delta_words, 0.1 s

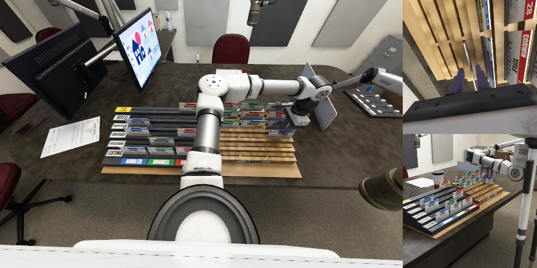R 391 490 402, 0 100 1, 2 -1 100, 26. Base. Head 2 52. Camera 634, 0 79 61, 100 0 0

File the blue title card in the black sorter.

R down 19 tipaway 0 B500500500
